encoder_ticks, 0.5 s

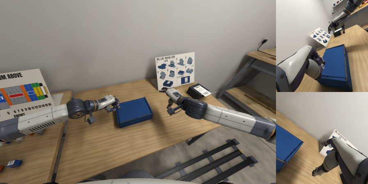R joints 56 66 -76 130 10 -48 71, 526 -173 157, 42 14 -90, 85 29 44, 96, tips 15 -12 123, 24 106 124, 6 106 125, -10 40 66, -22 39 60. L joints 52 68 -74 126 56 -19 22, 465 124 142, 19 -43 -88, -64 63 -44, 0, tips 21 -44 80, 17 -47 124, 6 -44 74, -10 -40 66, -22 -39 60. Torso joints 681. Base. Head 0 45. Camera 129 6 616, 71 0 -71, 0 -100 0
2686,2793,1178,3528,2166,1499,2854,96,15,-12,123,24,106,124,6,106,125,-10,40,66,-22,39,60,2640,2825,1204,3478,2689,1837,2300,0,21,-44,80,17,-47,124,6,-44,74,-10,-40,66,-22,-39,60,681,0,0,2048,2047,2560

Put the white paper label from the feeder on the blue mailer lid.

2686,2795,1178,3527,2166,1502,2854,96,15,-11,123,24,106,124,6,106,125,-10,40,66,-22,39,60,2640,2824,1205,3479,2687,1835,2302,0,21,-44,80,17,-48,125,7,-44,74,-10,-40,67,-23,-39,61,681,37,-118,2048,2047,2560
